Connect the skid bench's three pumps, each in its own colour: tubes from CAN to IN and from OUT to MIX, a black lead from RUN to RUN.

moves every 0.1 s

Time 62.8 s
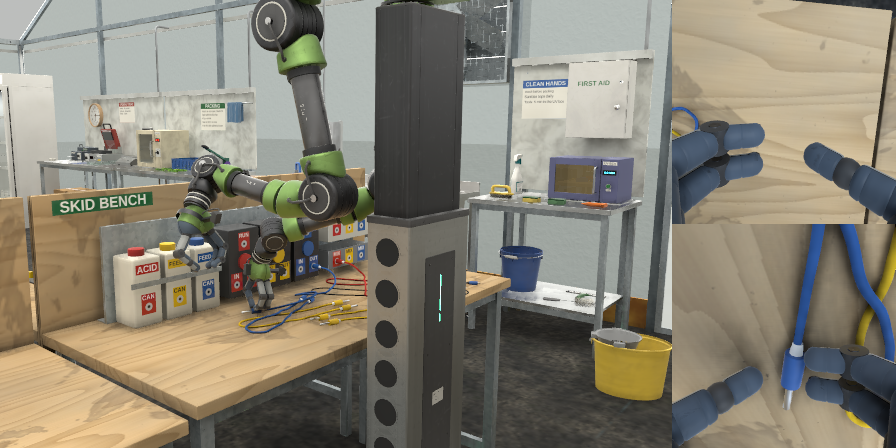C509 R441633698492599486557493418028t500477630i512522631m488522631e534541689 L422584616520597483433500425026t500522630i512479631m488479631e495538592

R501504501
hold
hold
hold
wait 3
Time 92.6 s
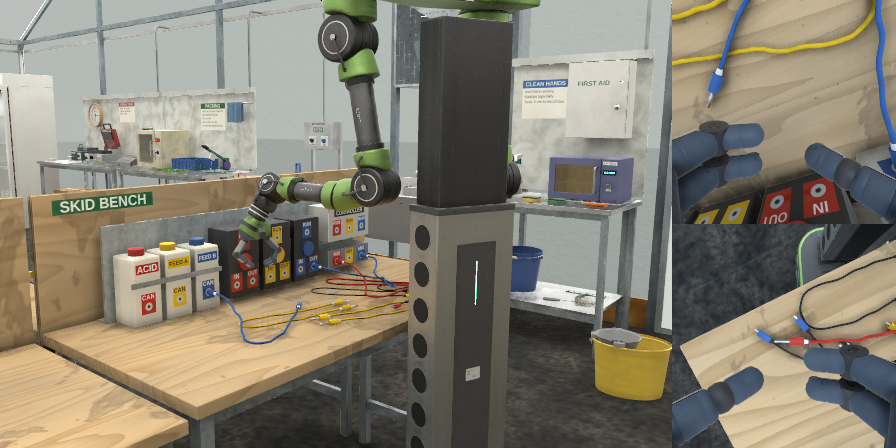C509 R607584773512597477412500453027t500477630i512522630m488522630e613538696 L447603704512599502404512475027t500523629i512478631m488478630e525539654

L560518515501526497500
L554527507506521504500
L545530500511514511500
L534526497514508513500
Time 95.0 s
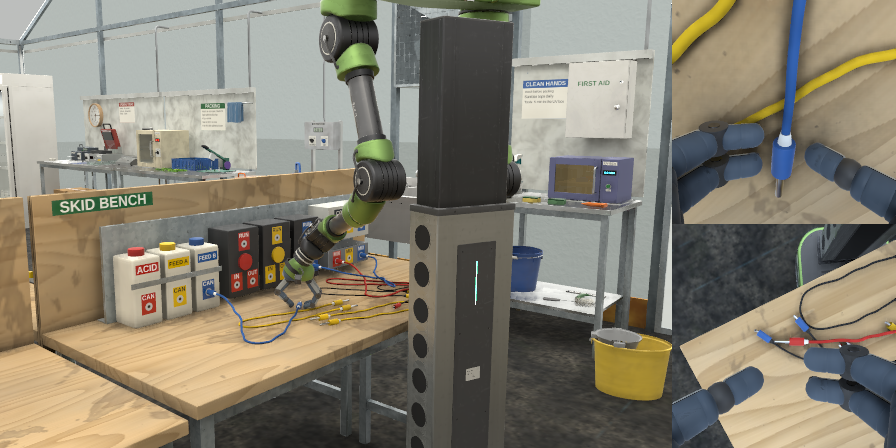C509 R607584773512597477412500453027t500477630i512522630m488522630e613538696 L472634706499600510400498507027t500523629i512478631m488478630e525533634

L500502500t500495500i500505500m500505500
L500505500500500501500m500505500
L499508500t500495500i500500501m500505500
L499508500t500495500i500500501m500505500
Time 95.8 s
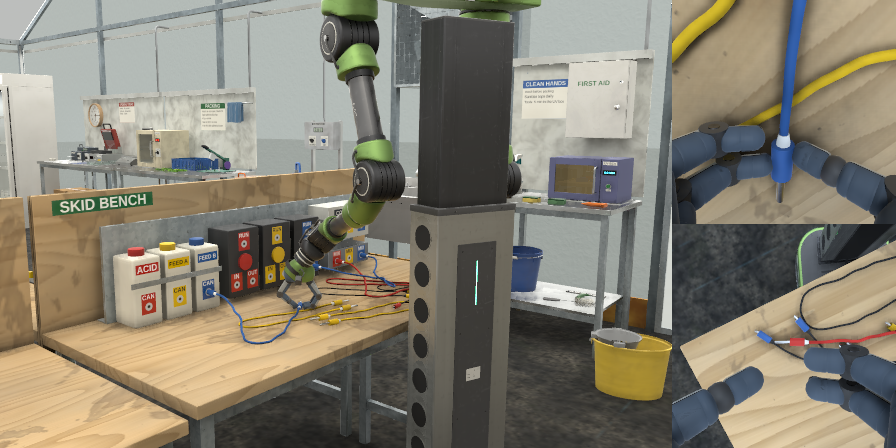C509 R607584773512597477412500453027t500477630i512522630m488522630e613538696 L473635706498600509400498508014t500514630i512479627m488486631e525534635

Lt500486489i500511498m500512493
Lt500485490i500512498m500513493
Lt500489492
Lt500491495m500514493
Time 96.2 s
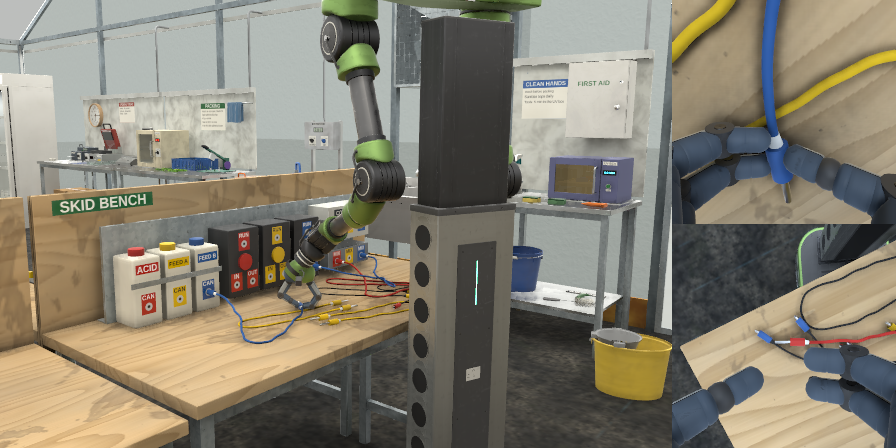C509 R607584773512597477412499453027t500477630i512522630m488522630e613538696 L473635706498600509400498507007t500508625i512483626m488485631e525534635

hold
hold
L498497500t500490494
L499487500
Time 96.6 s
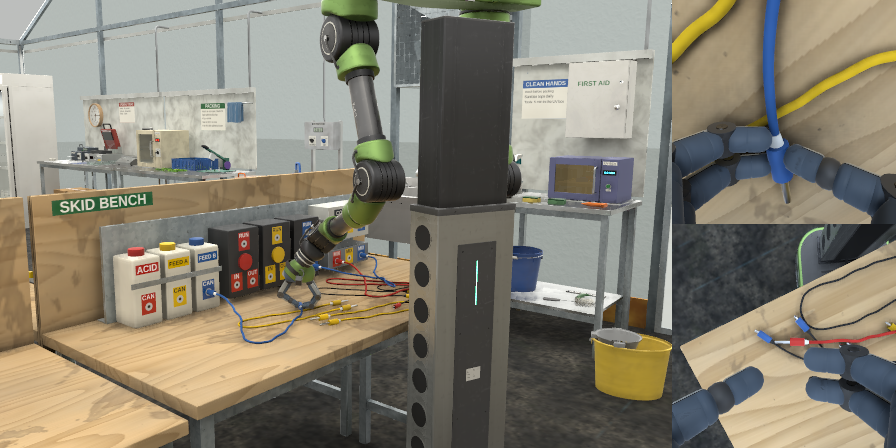C509 R607584773512597477412500453027t500477630i512522630m488522630e613538696 L472635706498600509400497507006t500508625i512484627m488485631e525534635

L501469503501499500500
L504452507501497499500i500508498m500515492
L508443514501493498500
L511443522501488497500
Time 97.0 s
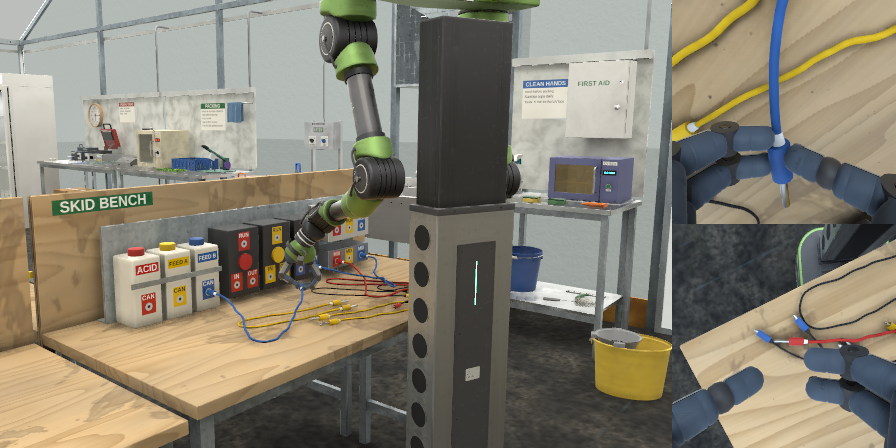C509 R607584773512597477412500453027t500477630i512522630m488522630e613538697 L474618709499599510400499502006t500509626i512485628m488486631e525532630

L515450532501484495500
L517459541502481494500
L520471549503480494500
L522483554503478494500
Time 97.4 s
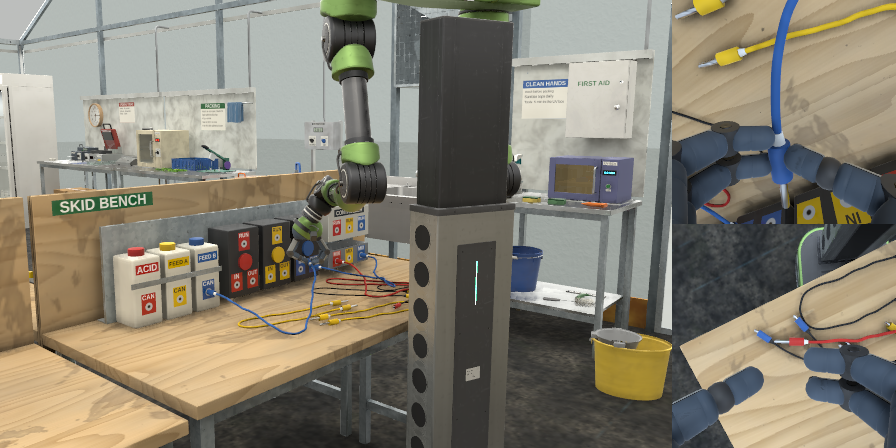C509 R607584773512597477412500453027t500477630i512522630m488522630e613538696 L480605724502599514402505479006t500509626i512485628m488486631e515535635

L524493557504478494500
L524502557504478494500
L523512555504480495500
L521521552504482495500
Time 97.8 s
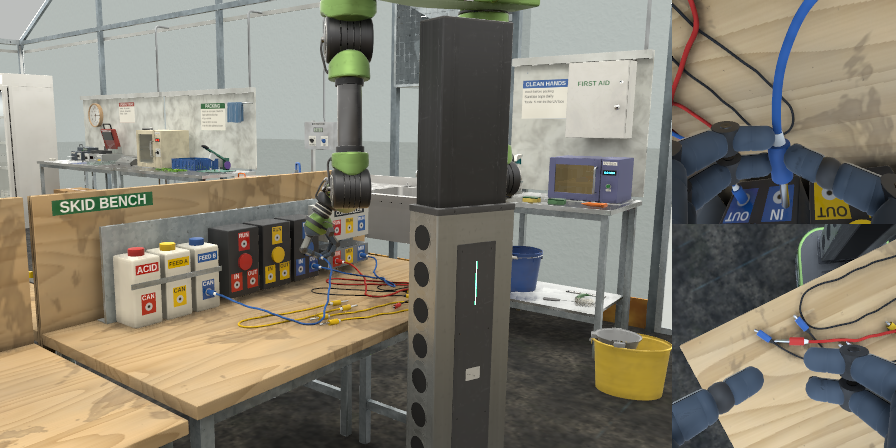C509 R607584773512597477412500453027t500477630i512522630m488522630e613538696 L488606744504598519412513455006t500509626i512485628m488486631e508540653

L513531548503485496500
L503536544503488497500
L491536537
L484530530
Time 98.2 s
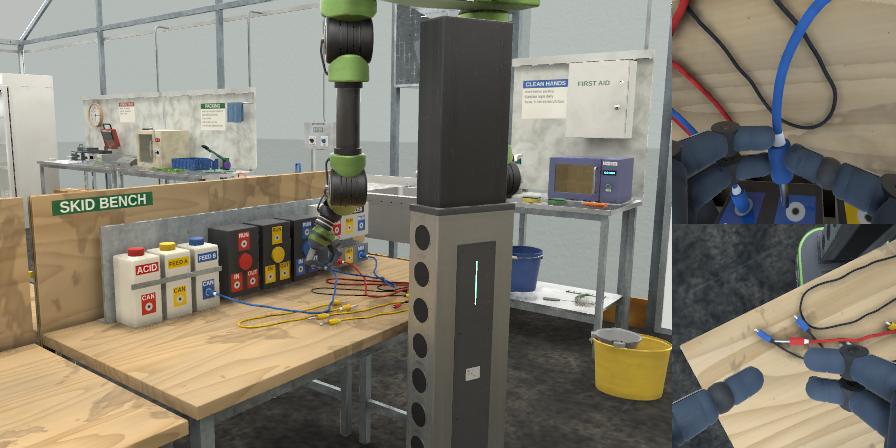C509 R607584774512597477412500453027t500477630i512522630m488522630e613538696 L489619760505597523419517444006t500509626i512485628m488486631e507541671

L483522521
L486515514
L492508506
hold
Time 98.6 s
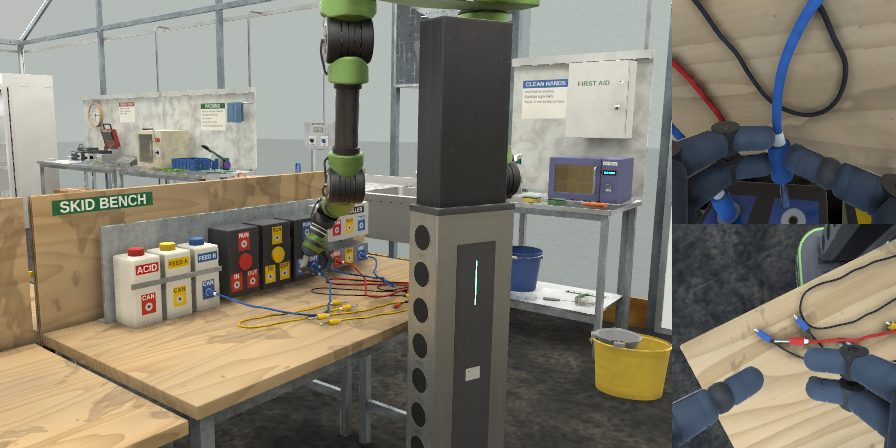C509 R607584774512597477412500453027t500477630i512522630m488522630e613538696 L484624765505597523419517444006t500509626i512486628m488486631e506541680

hold
L500499499
hold
hold
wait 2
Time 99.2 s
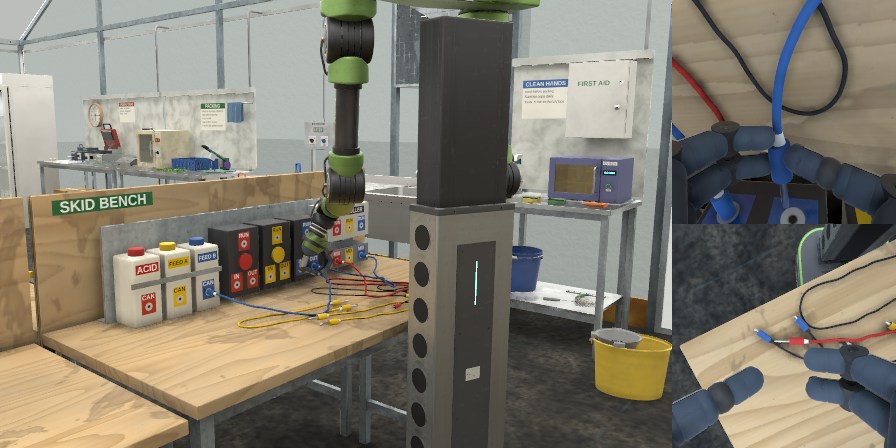C509 R607584773512597477412500453027t500477630i512522630m488522630e613538696 L484624765505597523419517444006t500509626i512486628m488486631e506541680

L498499502500499496500
L495499504500498492500
L491498507501497488500
L490499508501497487500
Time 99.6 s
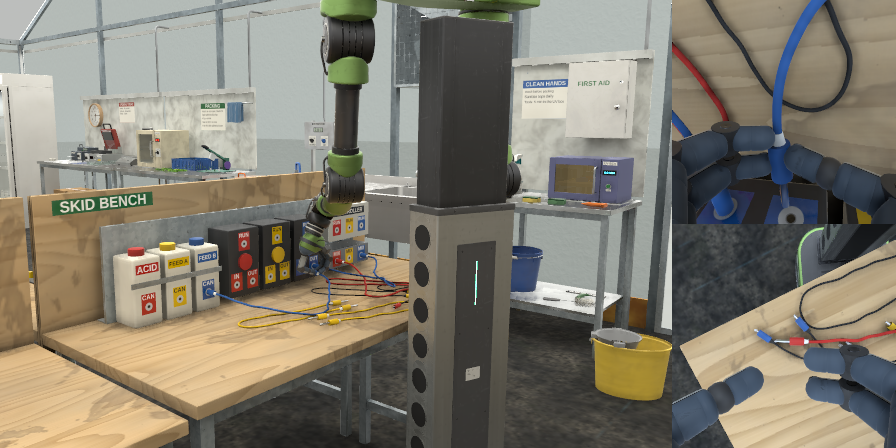C509 R607584773512597477412500453027t500477630i512522630m488522630e613538696 L483624766512597523422523443006t500509626i512486628m488486631e505540682

L489498509501497491500
L490499508
L491499506
L493499505500500500500
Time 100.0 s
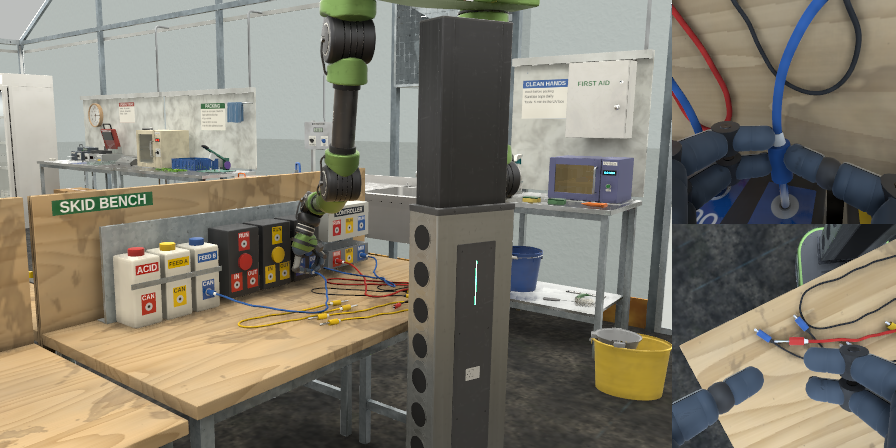C509 R607584774512597477412500453027t500477630i512522630m488522630e613538696 L479624769519595524425530441006t500509626i512486628m488486631e503540686

L496499503
hold
Lt500488493i500508496m500516491
hold
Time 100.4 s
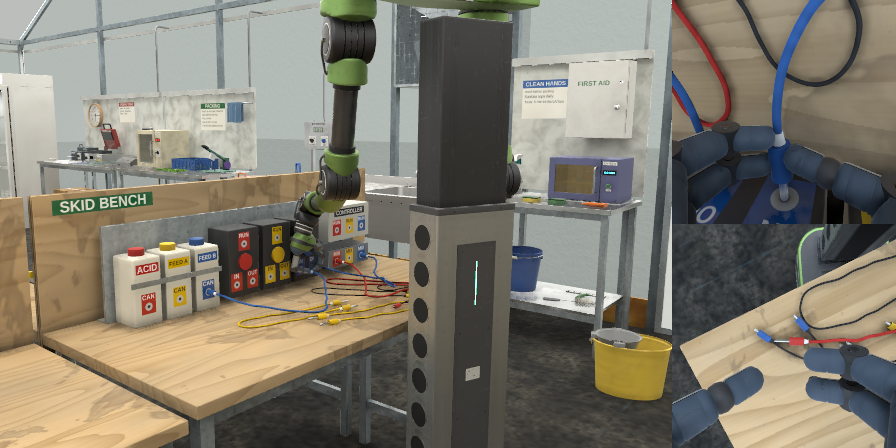C509 R607584773512597477412500453027t500477630i512522630m488522630e613538696 L478624770519595524425530441006t500509626i512486628m488486631e502539687

hold
L496499503
L493498507
L489498510501500501500
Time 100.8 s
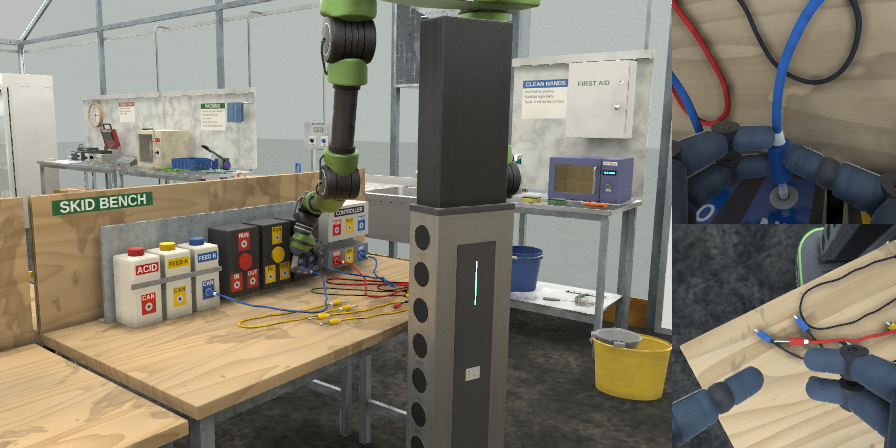C509 R607584773512597477412500453027t500477630i512522630m488522630e613538696 L478624771519595524425530441006t500508626i512485629m488486631e502539688

L487498512502499502500
L487499511503499503500
L486498513504498504500
L486499514505498505500
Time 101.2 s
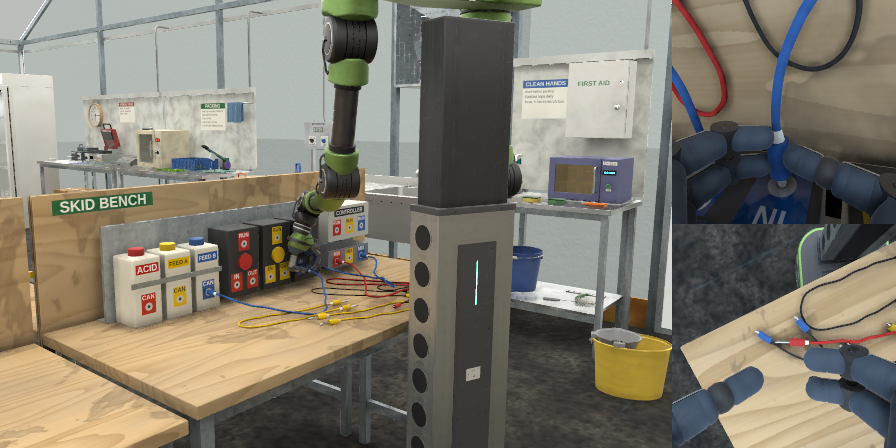C509 R608584773512597477412500453027t500477630i512522630m488522630e613538696 L476623772517595526425529441006t500508626i512485629m488485632e501539690

L485498516504498504500
L487499514
L489499512502499501500
hold
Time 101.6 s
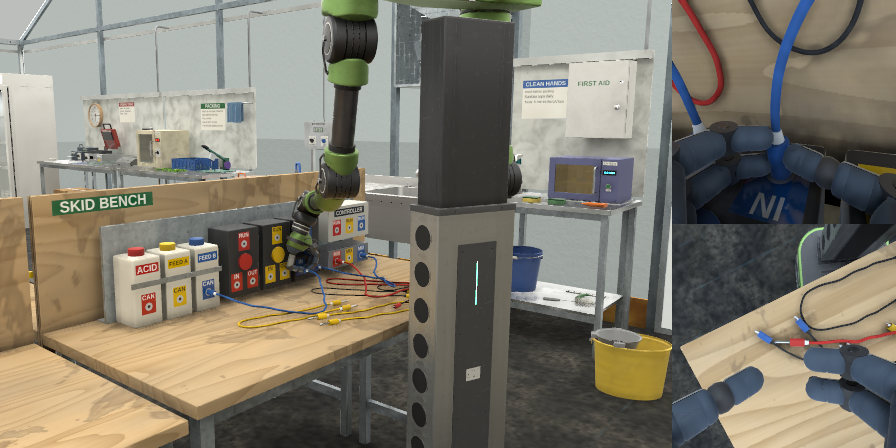C509 R607584773512597478412500453027t500477630i512522630m488522630e613538696 L474623774514595528424528441006t500508626i512485628m488485632e501539690

hold
hold
hold
L496499505
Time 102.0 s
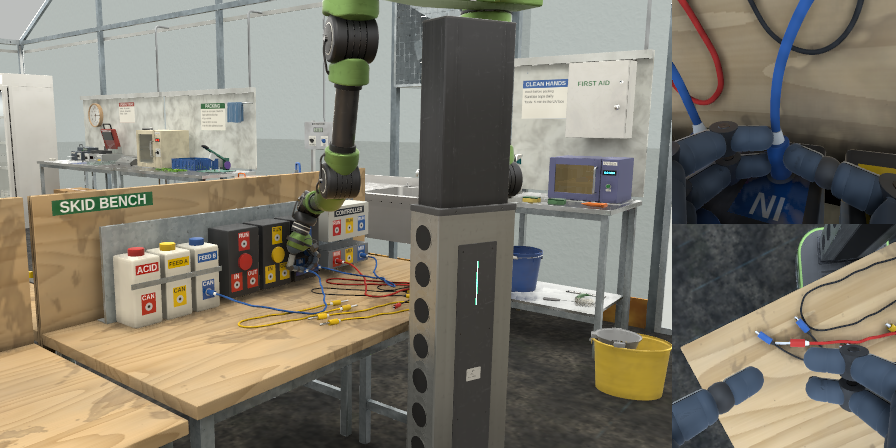C509 R608584773511597478412499453027t500477630i512522630m488522630e613538696 L474623774513595529424528441006t500508626i512485628m488485632e501539690

L501499499
L503499497
hold
hold
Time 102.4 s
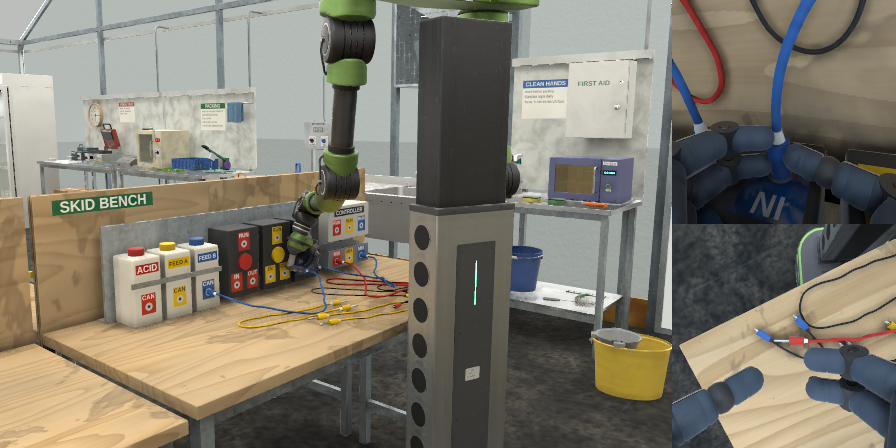C509 R606584774512597477412500453027t500477630i512522630m488522630e613538697 L474623774513595530425529441006t500508626i512485628m488486632e502539688

hold
hold
R512503500 Lt500490493i500507497m500514492
R525506502500502500500 Lt500499498i500502499m500506496
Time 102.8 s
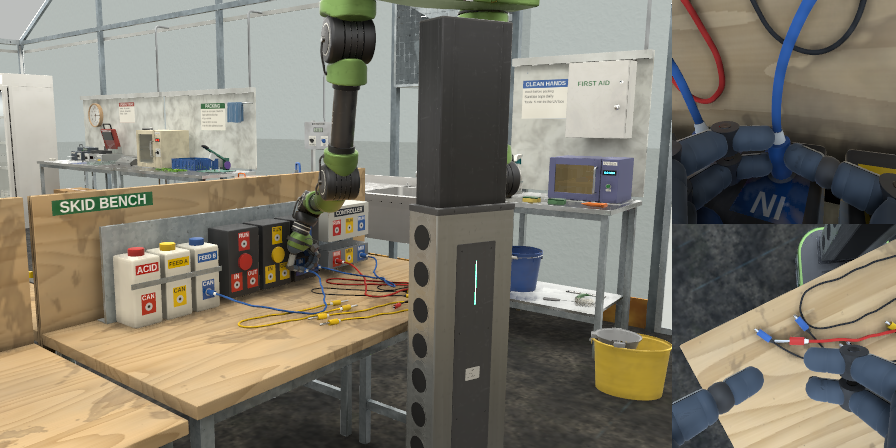C509 R607585774512597477412500453027t500477630i512522630m488522630e612538696 L474623774513595530425529441006t500509627i512485628m488486632e502539688

R542510503502511501500 Lt500510502i500496501m500496498
R552512503504522502500 L503499497t500514503i500493502m500493499
R553513503506531502500 L507492492t500514503i500492502m500491499
R548512503507536502500 L511482486t500508502i500495502
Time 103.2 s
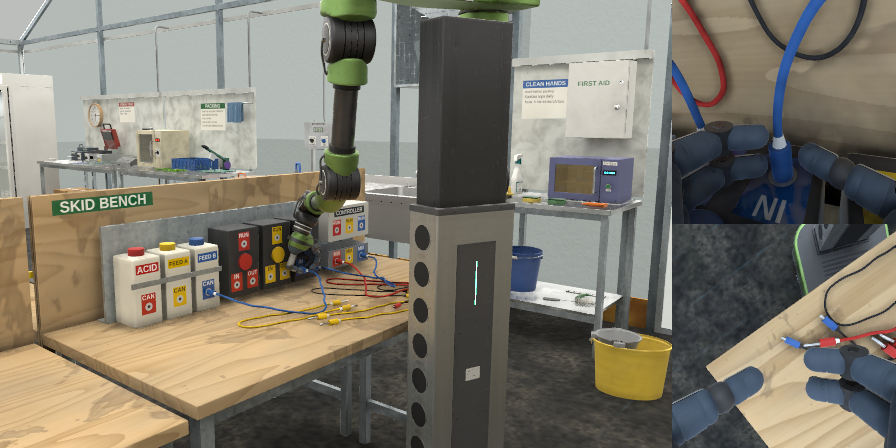C509 R623589775504598479404498473027t500477630i512522630m488522630e605538696 L475622773513595530425529441023t500521629i512480630m488481630e502540687

R543510503508538501500 L516470474498501500500t500502501i500498501m500498501
R539509502508539500500 L518462463496503500500
R537508501508539499500 L515460452492504500500t500499500
R535508501508539499500 L510462445490506500500m500501500
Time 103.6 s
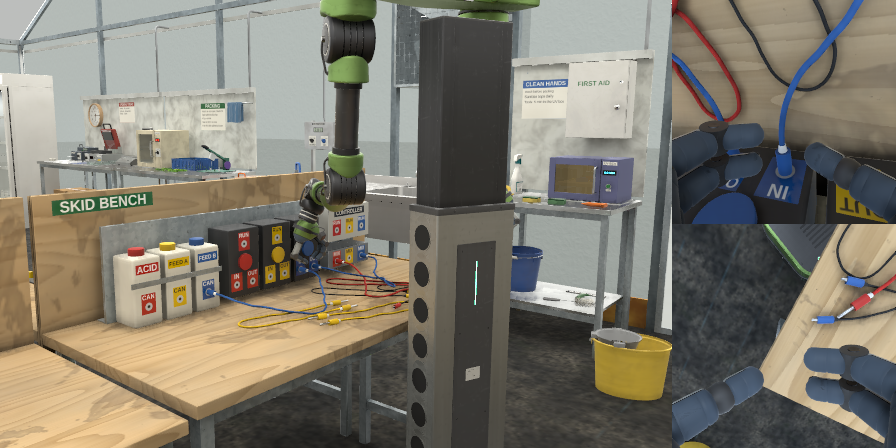C509 R637593776495599488402497520027t500477630i512522630m488522630e600540703 L480610762513596525423526441027t500523630i512478631m488478631e506541674

R534508502508539498500 L502467442487507499500
R533508502507539497500 L495470440485508499500
R533508502507538496500 L487474440484508500500
R533508502506538495500 L481477440484507500500
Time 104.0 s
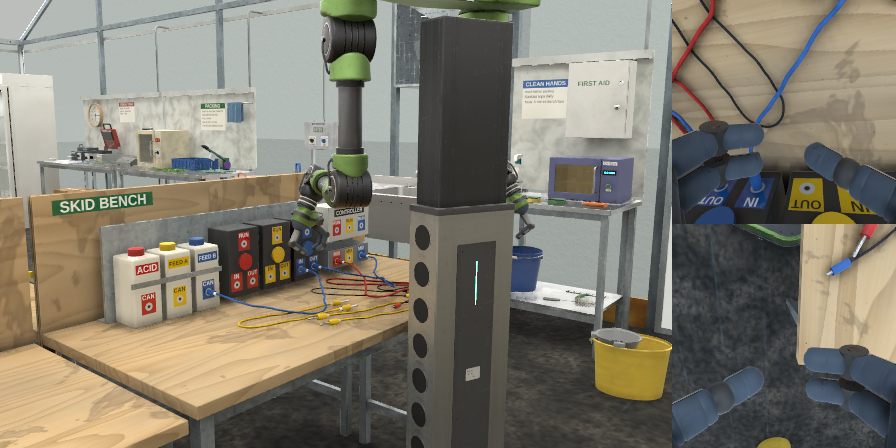C509 R649596778495600501422496563027t500477630i512522630m488522630e600541711 L480599741515599508418517445027t500523630i512478631m488479631e509541663

R533508501506538495500 L477479440484507501500
R534508501505539494500 L476480440484507501500
R537509502505539493500 L475480439485506501500
R540510503504538493500 L475481440486505501500
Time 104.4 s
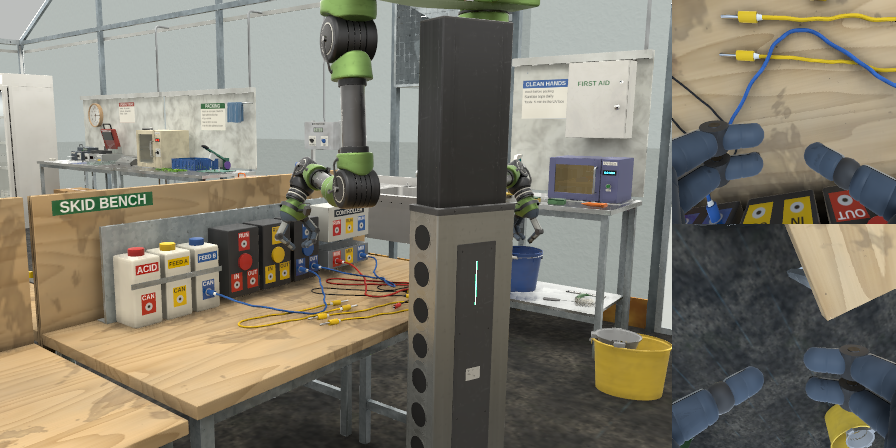C509 R662599779504600508459494591027t500477630i512522630m488522630e604542719 L471592719514598489414507450027t500523630i512478631m488479631e513540655

R543511503503535493500 L476482443489504501500
R544511503502530494500 L478484448491503502500
R541510503501520496500 L481487456
R535508503 L485489464497501501500
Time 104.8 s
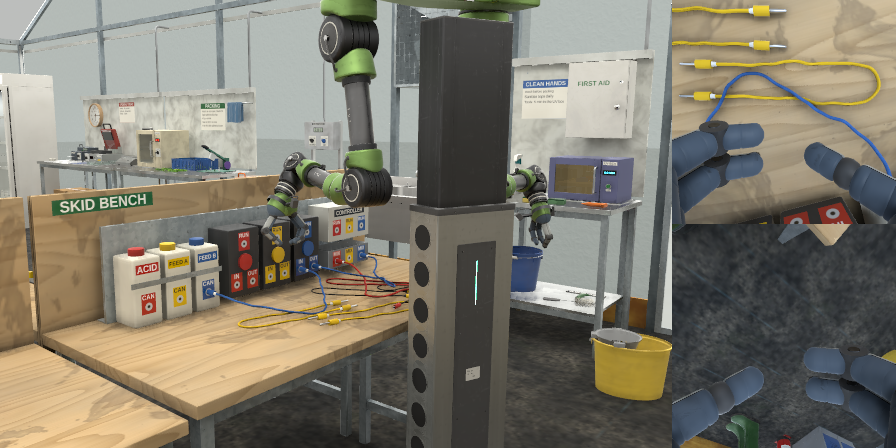C509 R677603780514599508495493600027t500477630i512522630m488522630e612541729 L463586701512597478412501453027t500523630i512478631m488479631e519539650

R523505501500503499500 L490493477
R511502500
hold
hold
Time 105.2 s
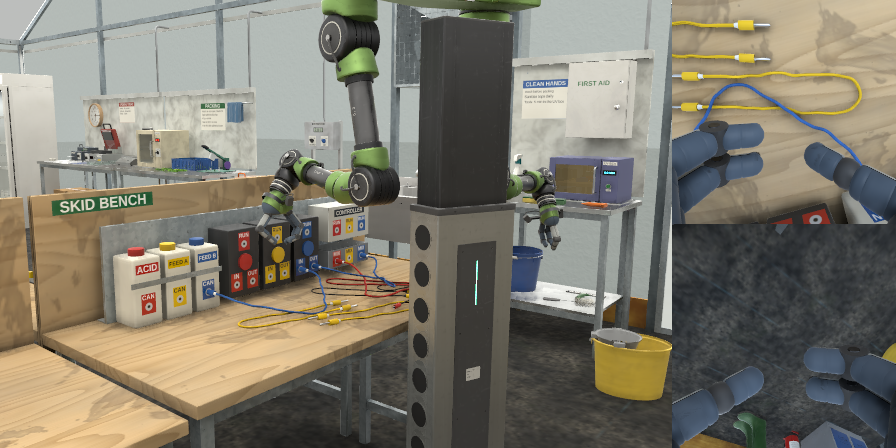C509 R683604781515599507498493600027t500477630i512522630m488522630e616540732 L461584695512597477412500453027t500523630i512478631m488479631e523538648

hold
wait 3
R499500499 L499500499
hold
hold
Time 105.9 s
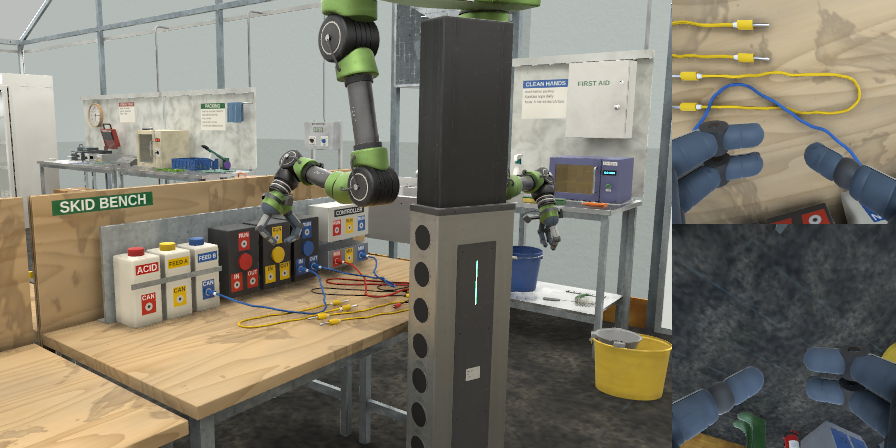C509 R683605781515599507498493600027t500477630i512522630m488522630e615540732 L461584695512597477412500453027t500523630i512478631m488479631e522538648

hold
hold
B499507506
B496519517
B492532529
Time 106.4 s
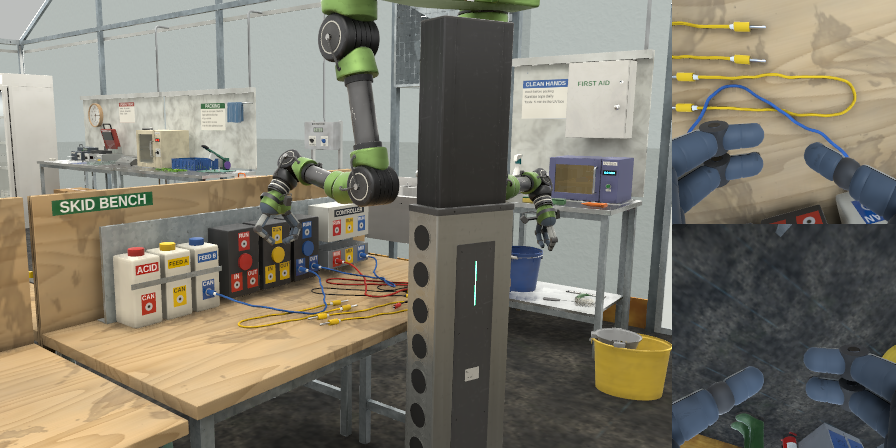C509 R679606782514599507496493600027t500477630i512522630m488522630e611540731 L459584692512597477413499451027t500523630i512478631m488479631e520538645

B489543539
B487552547
B486559552
B485561555
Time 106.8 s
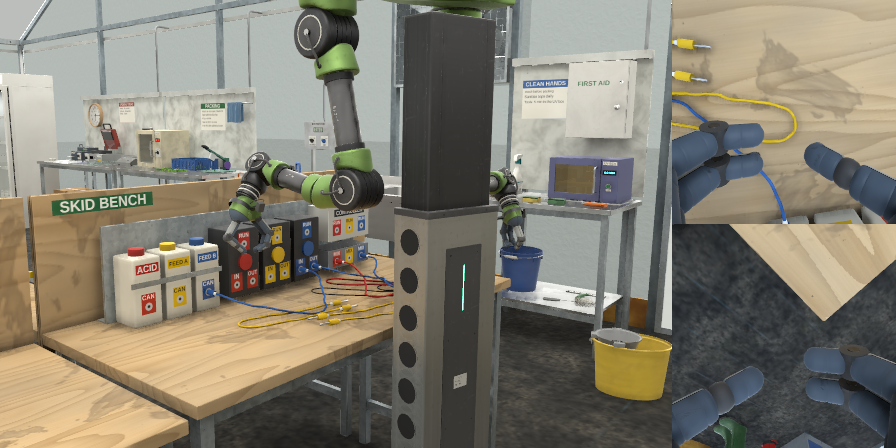C509 R647604780514599509483493598027t500477630i512522630m488522630e588540721 L440585661516597479420500440027t500523630i512478631m488479631e509538625

B485560555
B485556552
B487550545
B490541537
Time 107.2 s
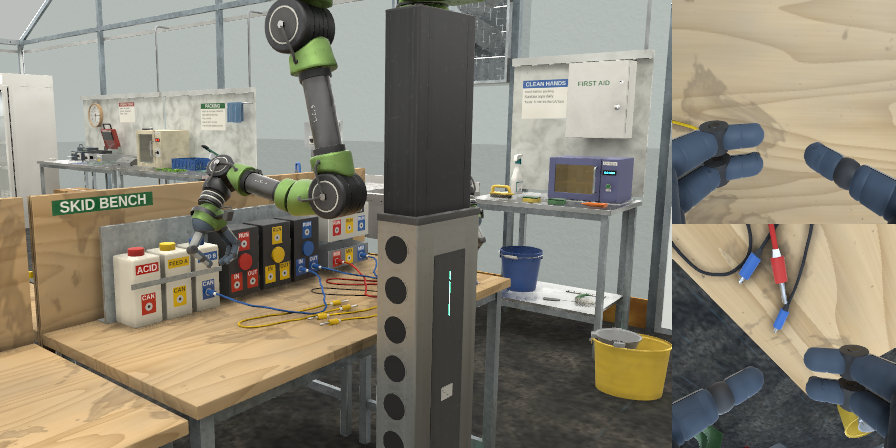C509 R612604773513599512468493594027t500477630i512522630m488522630e563540707 L426585624519597482430500429027t500523630i512478631m488479631e500538599

B494529527
B497516516
hold
hold
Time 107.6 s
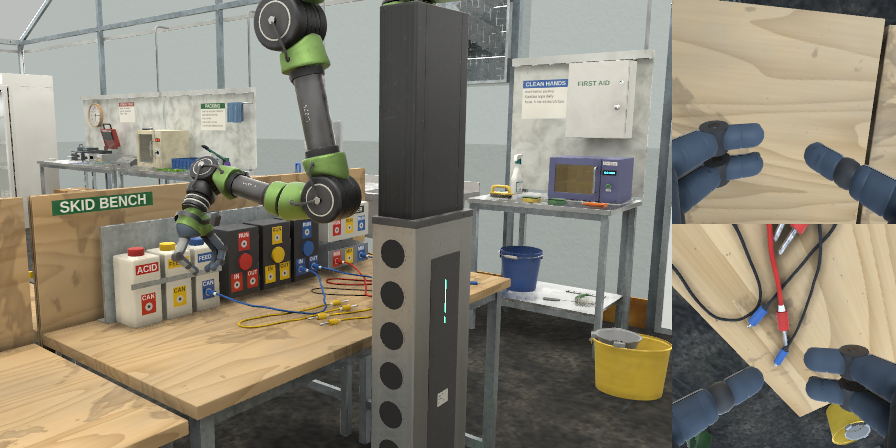C509 R600604770512599512463493592027t500477630i512522630m488522630e555540701 L423585611520597483434500425027t500523630i512478631m488479631e497538590

hold
hold
hold
hold
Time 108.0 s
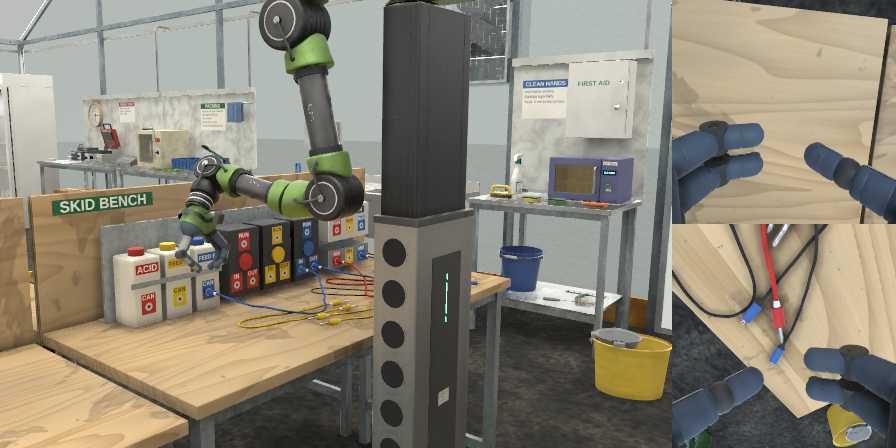C509 R601605772511599512463493593027t500477630i512522630m488522630e555540701 L424584613519597482434499425027t500523630i512478631m488479631e498538591

hold
hold
hold
hold
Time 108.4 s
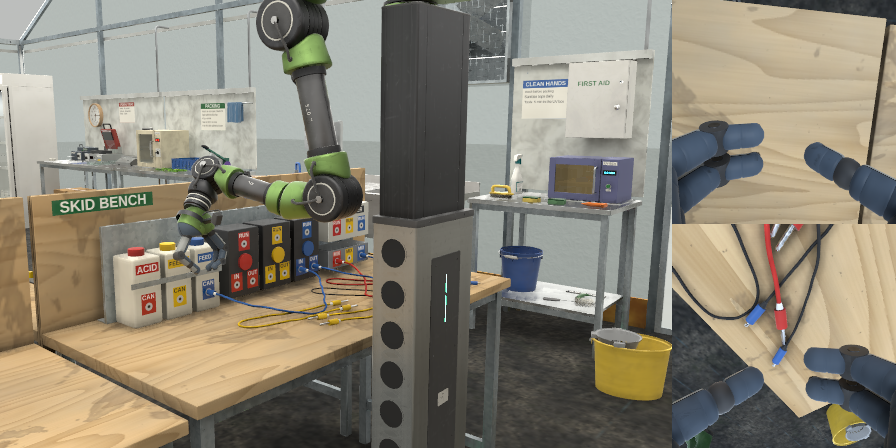C509 R600604771512599512463493593027t500477630i512522630m488522630e555540701 L423585612519597483434500425027t500523630i512478631m488479631e497538590

R507503506500500501500
R512508511500499501500
R512523511499499502500
R507538506498498503500
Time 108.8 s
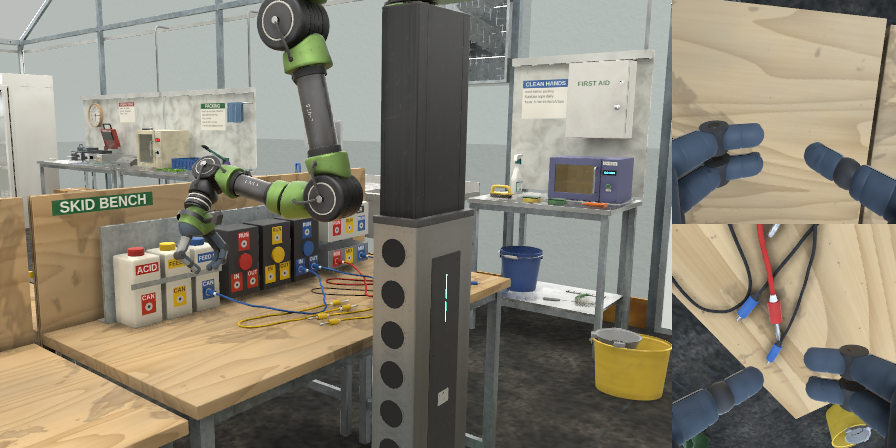C509 R603608774510599512462493592027t500477630i512522630m488522630e557539705 L423584612519597483434500425027t500523630i512478631m488479631e497538590

R503548502499499503500
R501550500500499503500
R500545499
R500537499
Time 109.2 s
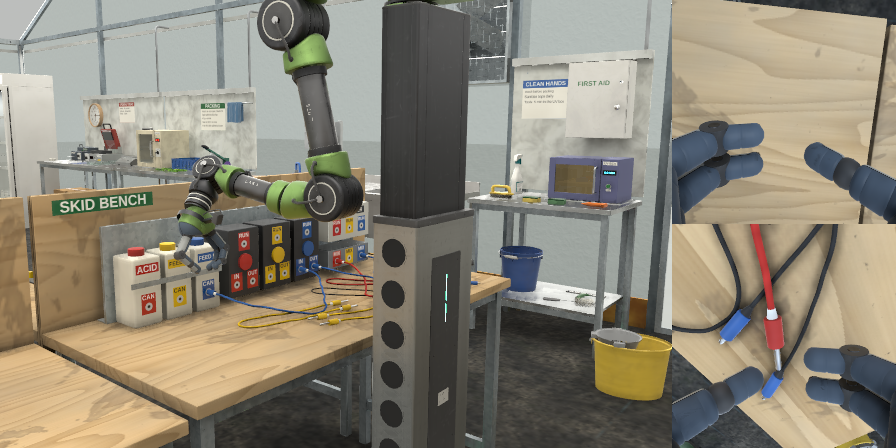C509 R604625775506599510461493592027t500477630i512522630m488522630e560537712 L423584612519597483434500425027t500523630i512478631m488479631e497538590

R499526498
R499516499
R499508499
hold
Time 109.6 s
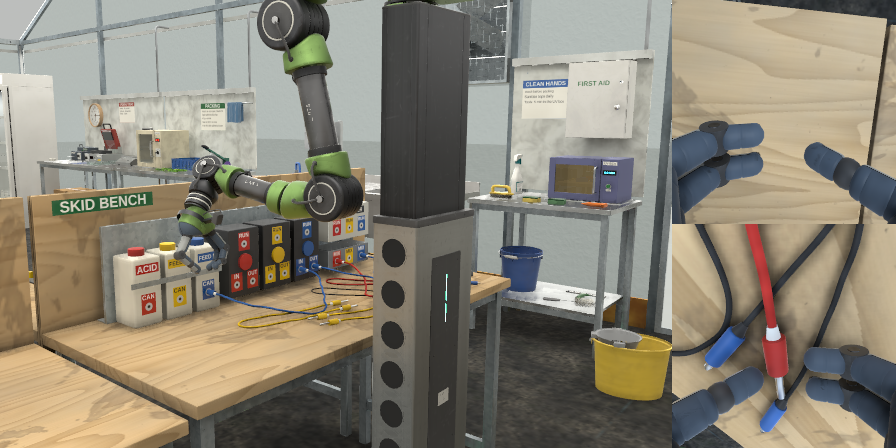C509 R604633775506599511461493592027t500477630i512522630m488522630e562536715 L423584612519597483434500425027t500523630i512478631m488479631e497538590

R497501497
R494501496
R489502493
R486502491
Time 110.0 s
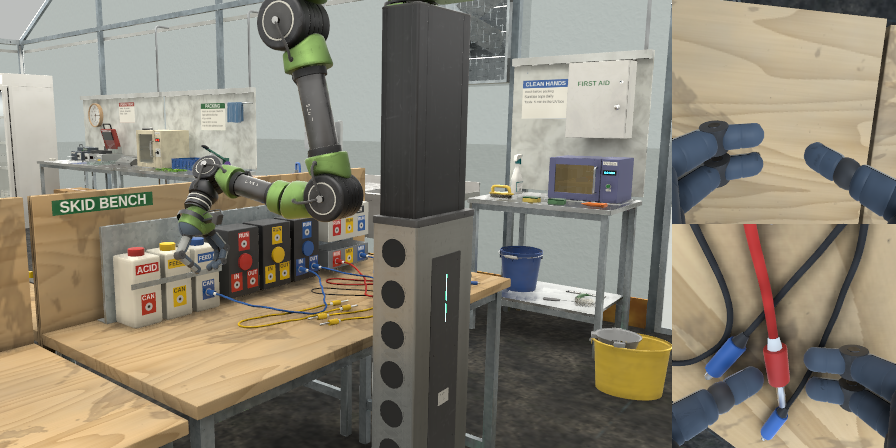C509 R602634774506599511461493592027t500477630i512522630m488522630e561537714 L423584612519597483434500425027t500523630i512478631m488479631e497538590

R484501489
R485501491
R496500497
R506500502
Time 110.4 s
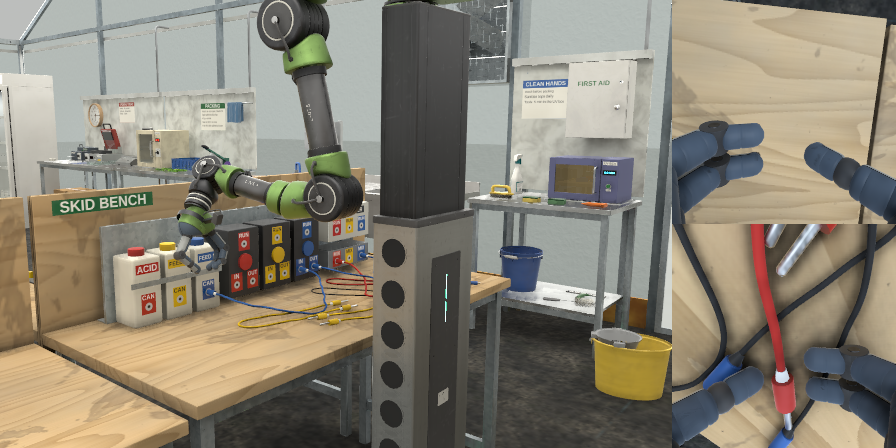C509 R597634771506599511461493592027t500477630i512522630m488522630e558538710 L423584612519597483434500425027t500523630i512478631m488479631e497538590

R510499504
hold
hold
hold
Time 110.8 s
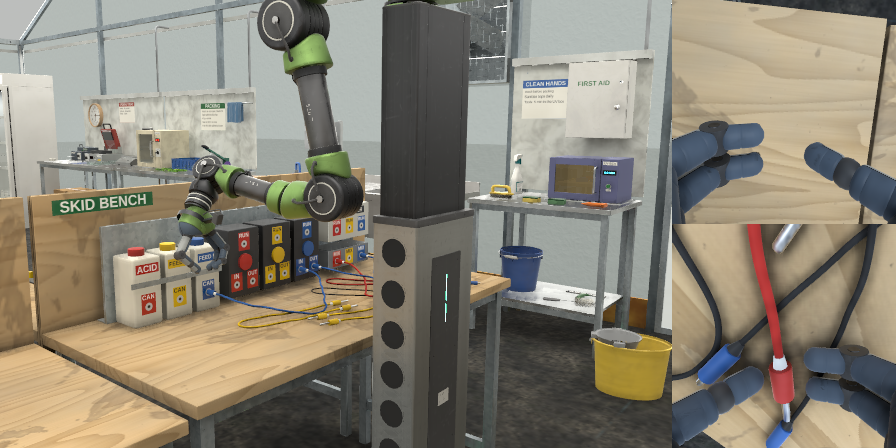C509 R600634772506599511461493592027t500477630i512522630m488522630e560537712 L423584612519597483434500425027t500523630i512478631m488479631e497538590

hold
hold
hold
hold
hold
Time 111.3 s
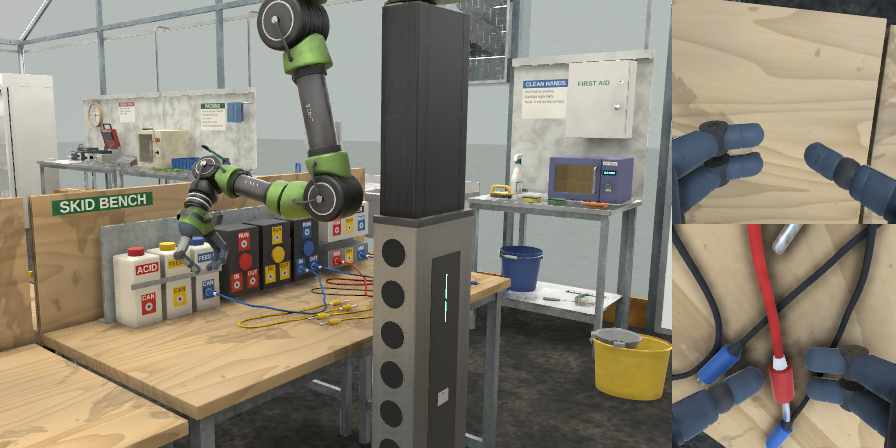C509 R600634772506599511461493592027t500477630i512522630m488522630e560537712 L423584612519597483434500425027t500523630i512478631m488479631e497538590

R499500498t500505500i500495500m500495500
R499501497
R499504497t500505500i500495500m500495500
R500506498t500505500i500495500m500495500
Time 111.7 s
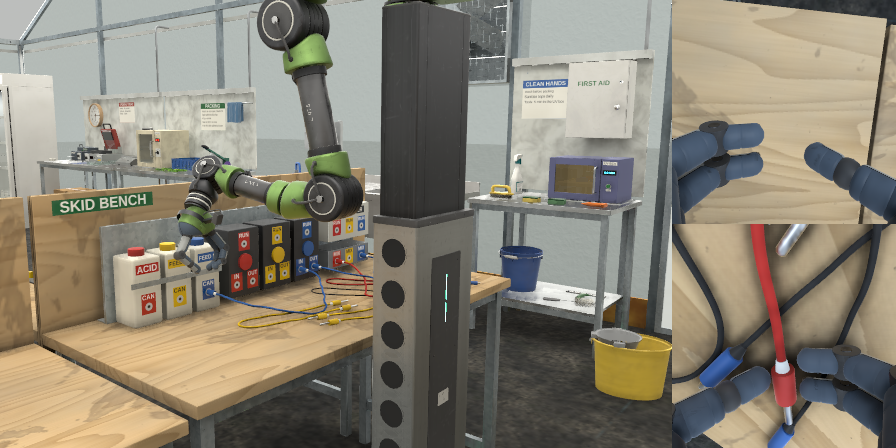C509 R600635772507599511461493592017t500483629i512517630m488517630e559537712 L423584612519597483434500425027t500523630i512478631m488479631e497538590

R500506499t500505500i500495500m500495500
Ri500495500m500495500
Rt500498501i500495500m500501500
Ri500495500m500500499
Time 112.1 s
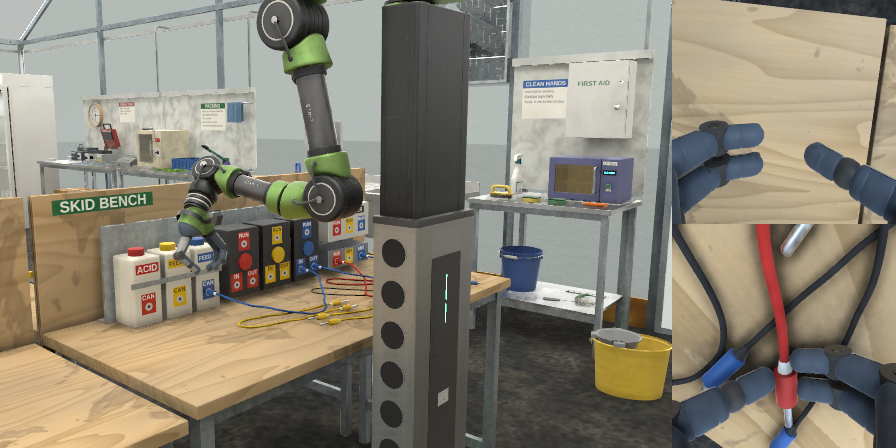C509 R600635771507599511461493592011t500485628i512512631m488515631e560537713 L423585612519597483434500425027t500523630i512478631m488479631e497538590

Rt500501500i500498499m500497498
Rt500508496i500494496m500491496
Rt500514492i500491494m500487494
Rt500515492i500489494m500487494
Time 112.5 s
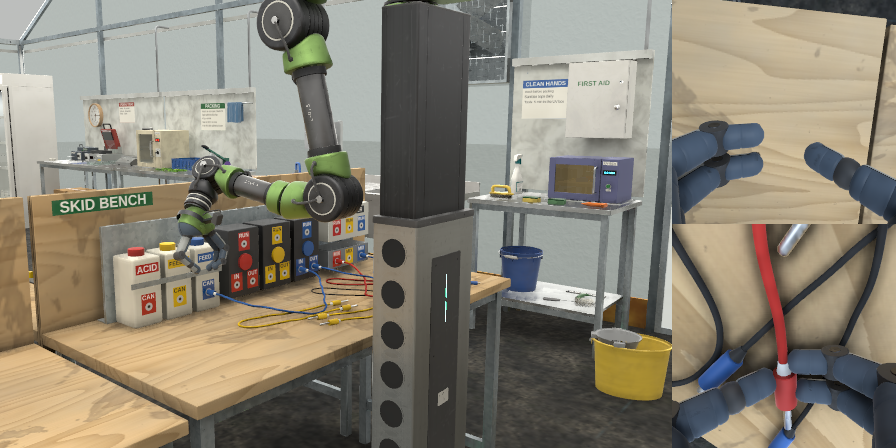C509 R600636772506599511461493592008t500487626i512510629m488513630e560537713 L423585612519597483434500425027t500523630i512478631m488479631e497538590

hold
Rt500513493
hold
R500501499
R500495499
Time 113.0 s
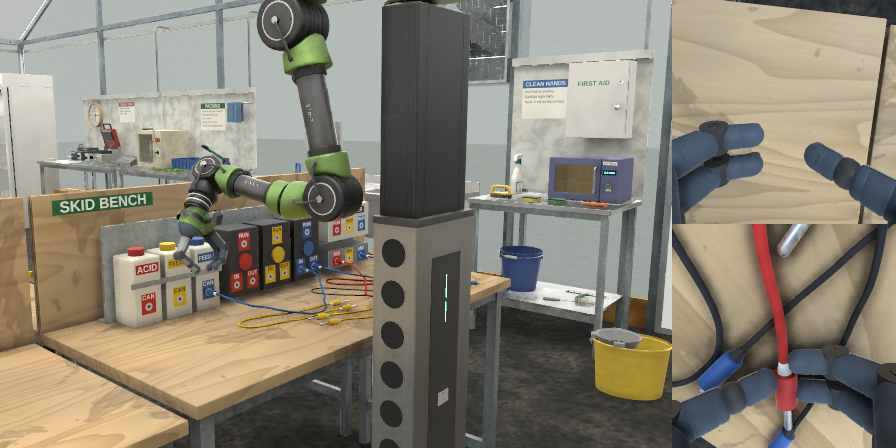C509 R600636772506599511461493592007t500488626i512511629m488514630e560537713 L423584612519597483434500425027t500523630i512478631m488479631e497538590

R499486499
R497468499
R492453497
R484446493499498500500
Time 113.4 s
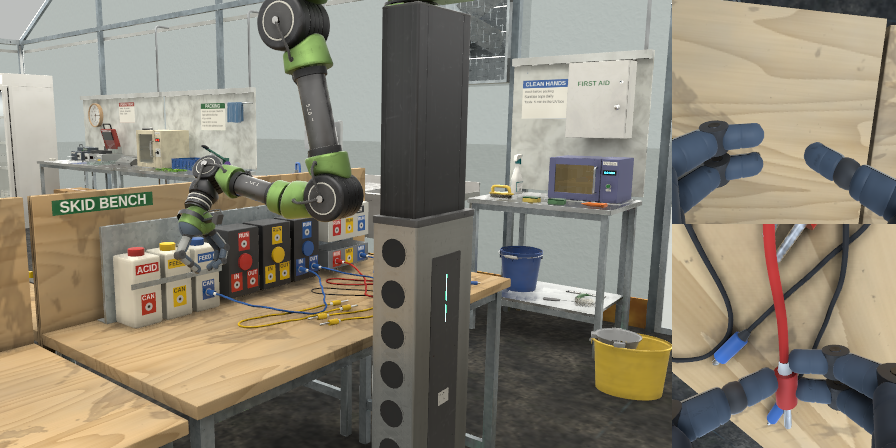C509 R598624772506599511461493592007t500488626i512511630m488514630e557539707 L423584612519597482434500425027t500523630i512478631m488479631e497538590

R476446488499495500500
R469450485499488500500
R465453484499480500500
R462455483498473500500
